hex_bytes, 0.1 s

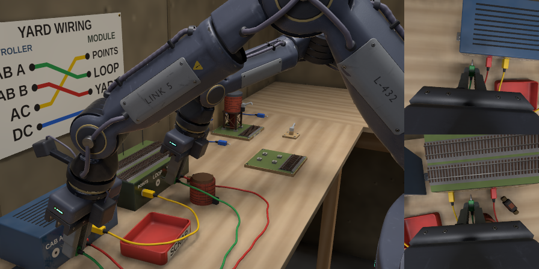R -62 396 861, -30 94 16, 47 0 88, 12. L -202 396 595, -30 94 16, 46 0 89, 12. Base. Camera 454, 0 33 94, 100 0 0

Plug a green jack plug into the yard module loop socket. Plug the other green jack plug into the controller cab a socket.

7E47FF840800800800FFF7ED806844800800800FFF800800800
